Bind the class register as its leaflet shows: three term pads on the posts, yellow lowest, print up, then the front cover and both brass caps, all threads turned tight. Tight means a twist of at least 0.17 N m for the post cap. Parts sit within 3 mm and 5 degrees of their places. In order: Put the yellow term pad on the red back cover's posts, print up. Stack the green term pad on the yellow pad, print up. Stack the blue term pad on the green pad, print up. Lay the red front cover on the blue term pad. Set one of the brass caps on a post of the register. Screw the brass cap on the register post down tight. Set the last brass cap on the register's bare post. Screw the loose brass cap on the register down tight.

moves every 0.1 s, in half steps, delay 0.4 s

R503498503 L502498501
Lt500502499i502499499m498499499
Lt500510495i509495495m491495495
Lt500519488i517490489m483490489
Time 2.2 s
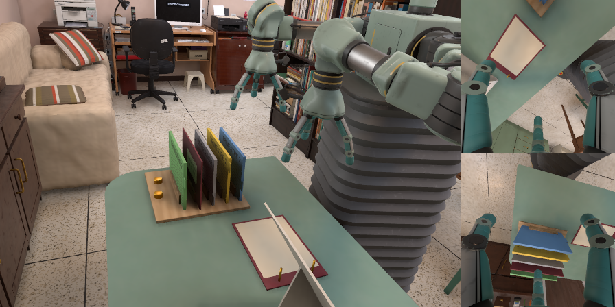C527 R527577488500600500503500400142t500418647i571541647m429541647e536533556 L555583423500600500497500600142t500582647i571459647m429459647e589533363

Lt500523483i521488484m479488484
L503496503t500519485i517490486m483490486
hold
Lt500503496
Lt500500499
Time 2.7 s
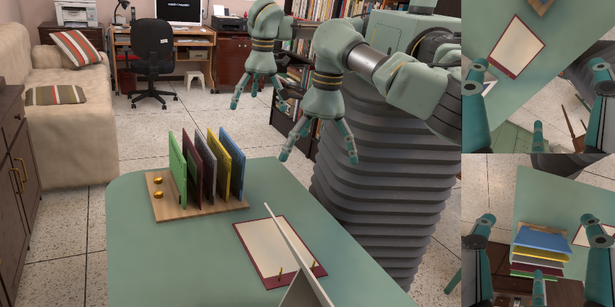C527 R527577488500600500503500400142t500418647i571541647m429541647e536533556 L555583423500600500497500600142t500599636i585451638m415451638e589533363

Rt500501500i499500500m501500500 Lt500499500i499500500m501500500
R500498506500498500500t500509500i492496500m508496500 L500496506500498500500t500499501i499501501m501501501
R498498513500494500500t500512500i490494500m510494500 L497494511501496496500t500494505i492505507m508505507
R495498531500486500500t500511500i491494500m509494500 L491490526502488491500t500496504i497502502m503502502
R490500551500476500500t500508499i491495499m509495499 L483486541502482485500t500494504i491505507m509505507
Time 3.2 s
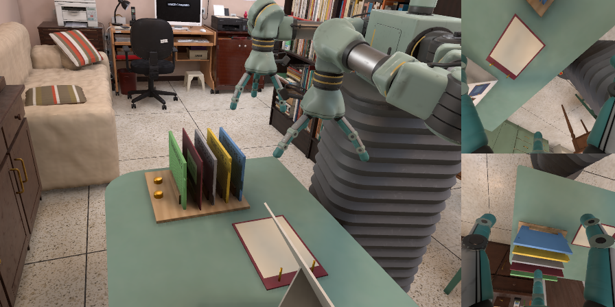C527 R527577488500600500503500400142t500418647i571541647m429541647e536533556 L555583423500600500497500600142t500609627i595445629m405445629e589533363

R485502574498466501500t500506500i491495500m509495500 L476482558504474480500t500486508i480511512m520511512
R480504592498458501500t500505500i491495500m509495500 L472478571505468474500t500500499i502499499m498499499
R476504601500452500500t500506500i490494500m510494500 L468476579506462471500t500504498
R478504605500448500500t500507500i490494500m510494500 L467476583507460469500
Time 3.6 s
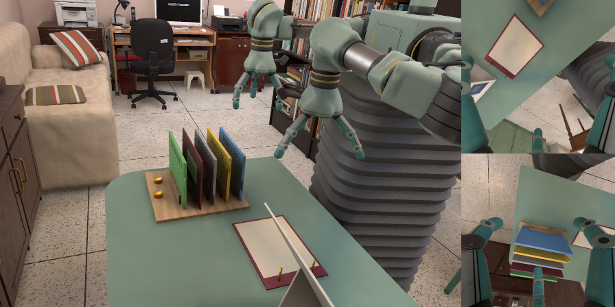C527 R526577491500600500509500400120t500432647i559534647m441534647e536532559 L554582426504600501492499600142t500604631i589449634m411449634e585533365

R478502605500448500500t500508500i490494500m510494500 L465476584507460469500
R478502607500448500500t500508500i490494500m510494500 L464476582507460469500i501499498m499499498
R476502608500448500500t500508500i490494500m510494500 L464476582507460469500
R477504609500448500500t500508500i490494500m510494500 L465474584507458467500i500500499m500500499
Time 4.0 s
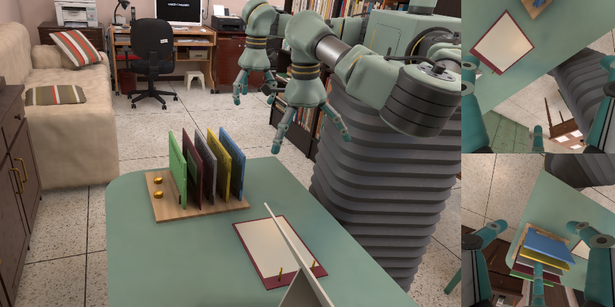C527 R522578505500600500532500405098t500439647i547527647m453527647e538531573 L549579437518598506474499597142t500603632i589449634m411449634e573534374

R474504608500448500500t500508500i489494500m511494500 L465474584507458467500
R474504608500448500500t500511500i489494500m511494500 L467476583507458469500
R474504608500448500500t500512500i489494500m511494500 L467476583507460469500
R476504608500446500500t500512500i489494500m511494500 L466476581507460469500
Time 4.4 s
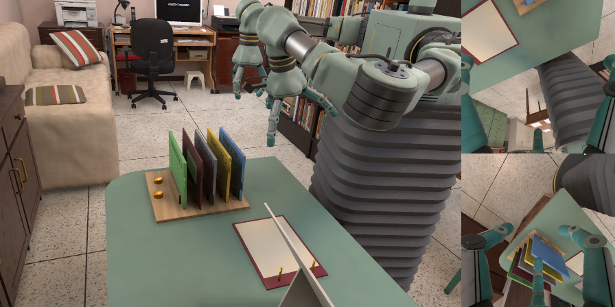C527 R518579521500600500557500418074t500449647i536521647m464521647e543528587 L543575450532594515454502589142t500604631i590448633m410448633e562536384

R478504607501446502500t500512500i494496500m506496500 L466476581507460469500
R476504608501448502500t500512500i495497500m505497500 L466476581507460469500e463532570
R478504601501450502500t500513500i496498500m504498500 L466476581507458469500e468538568
R478502592500454500500t500503499i495497498m505497498 L468476581509458468500
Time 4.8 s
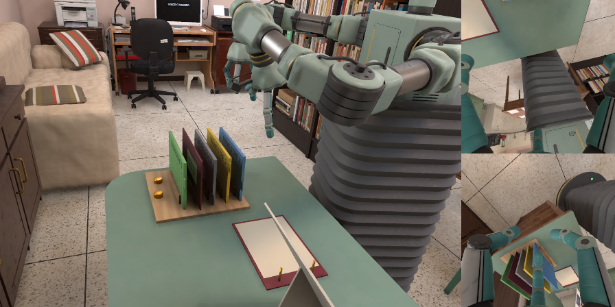C527 R514580538500600499577499437046t500462647i524514647m476514647e549526599 L538572463543586526436509577142t500604631i590448633m410448633e555540394

R483500574500462500500t500510496i485491493m515491493 L468476579509458468500
R490500555500472500500t500503499i496498498m504498498 L468476579509460468500
R495500533t500512497i489494495m511494495 L468478579507460469500
R499498517t500499502i507504503m493504503 L468478579507460467500
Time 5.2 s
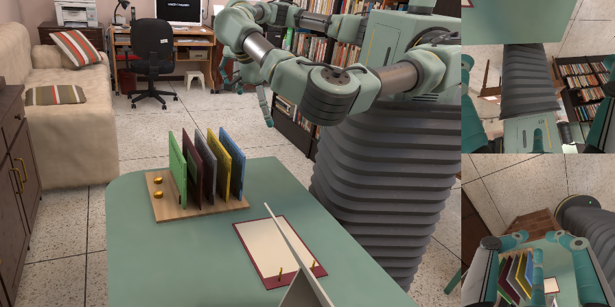C527 R510581554500600499592500460028t500476647i518511647m482511647e555524609 L533568476550577539423518562142t500604631i590448633m410448633e550545404

R500498506501496502500t500501500i500500501m500500501 L468478579507458467500
Rt500496502i509505504m491505504 L469476578507458469500
L471478576508460470500
L475478568508464472500
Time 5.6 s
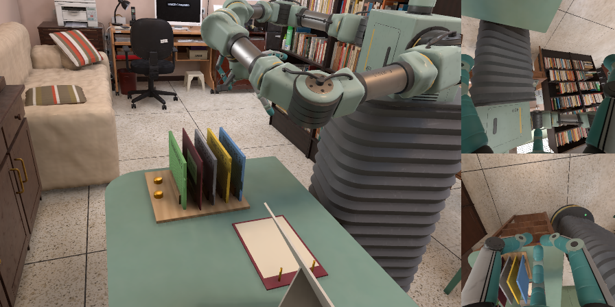C527 R508582561500600499596500471009t500484644i509505643m491505643e558524612 L527564489553566553416530545142t500604631i590448633m410448633e547550414

L480482556506470477500
L485486540505478482500
L492490523503486489500
R503496497 L497494511
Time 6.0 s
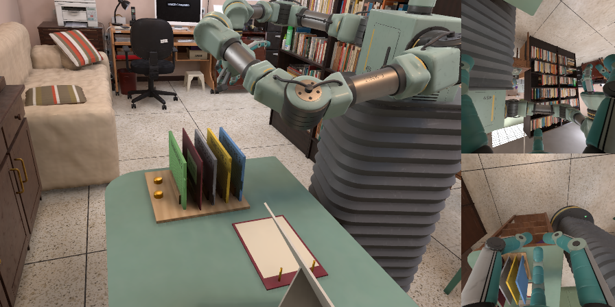C527 R508582562500600499596500472023t500480646i517510646m483510646e558524612 L522561501550556566414543529142t500604631i590448633m410448633e545555422

hold
hold
hold
hold
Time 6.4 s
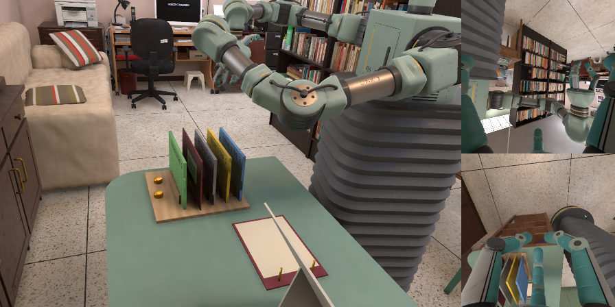C527 R508582562499600499596500472025t500480646i518510646m482510646e558524612 L520559506548550572416550521142t500604631i590448633m410448633e545557426

hold
R503496497 L506496498
R505494496 L507494496
hold
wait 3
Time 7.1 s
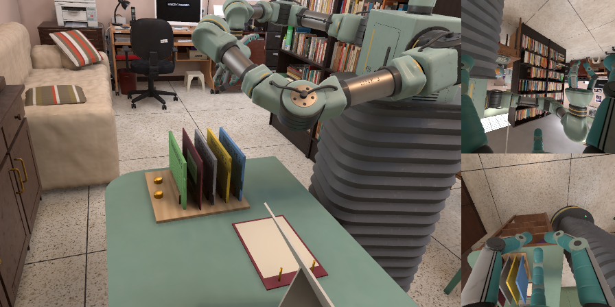C527 R508582561499600499596500472025t500480646i518510646m482510646e558524612 L520559507547550572416550521142t500604631i590448633m410448633e545558426

hold
B500500506
B500500517
B499500531
B499499544
B499499555
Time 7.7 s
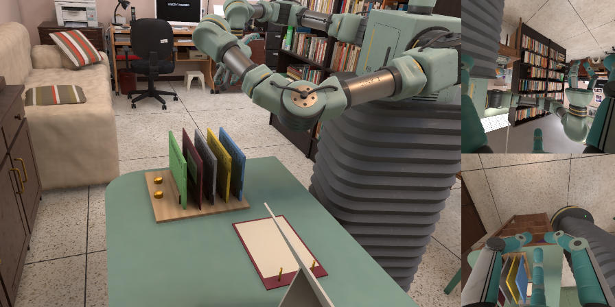C527 R509581561499600499596500472025t500480646i518510646m482510646e558524612 L520559506547550572416550521142t500604631i590448633m410448633e545558425

B499499564
B498500571
B498499576
B498499578
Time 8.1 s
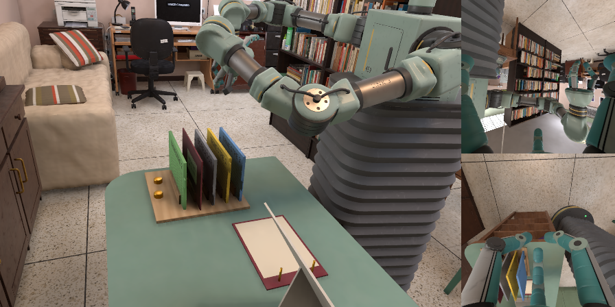C527 R503581548500600499598500482025t500480646i518510646m482510646e545524601 L520559494540550577414550512142t500604631i590448633m410448633e555558415

B498499578
B498499575
B499499569
B499500561
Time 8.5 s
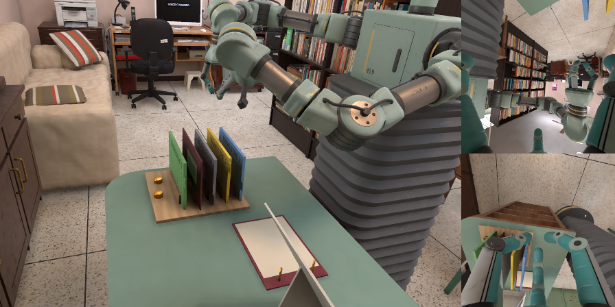C527 R497581519500600499600500503025t500480646i518510646m482510646e526523579 L524559470523550583413550494142t500604631i590448633m410448633e576558399

B499500551
B499499539
R502496501500500500500 B500499526
B500500512
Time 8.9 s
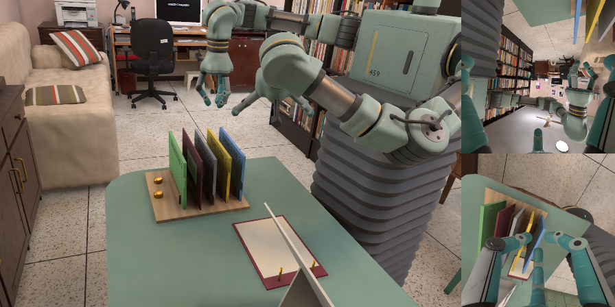C527 R496581488500600499597500524025t500480646i518510646m482510646e513523555 L534559447505550586417550476142t500604631i590448633m410448633e598558389

hold
hold
hold
hold
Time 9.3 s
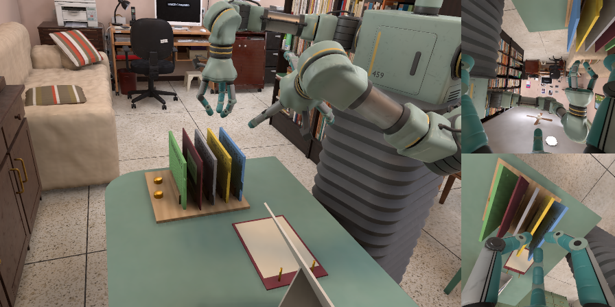C527 R498581474500600500594500534025t500480646i518510646m482510646e509523544 L540559436496550586420550467142t500604631i590448633m410448633e608558386

hold
hold
hold
hold
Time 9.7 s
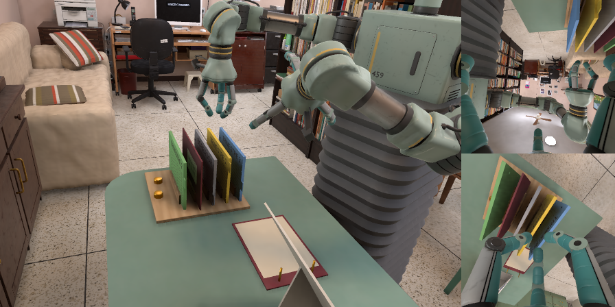C527 R498581474500600499594500534025t500480646i518510646m482510646e509523544 L540559436496550586420550467142t500604631i590448633m410448633e607558386

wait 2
R504504501
R504516501
R505534503
R506552505
R507570504500502500500
R507580504
R507578502
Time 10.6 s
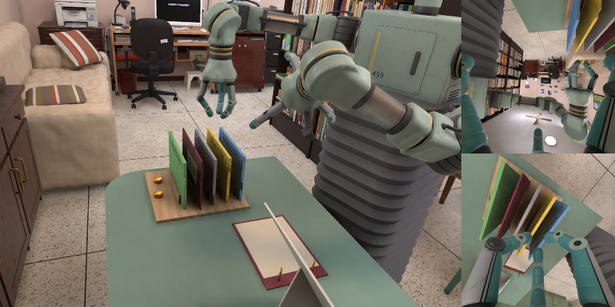C527 R498583474500600499594500534025t500480646i518510646m482510646e509525544 L540559437496550586420550467142t500604631i590448633m410448633e607558386

R505570503
R504554501
R504540501
R504526501
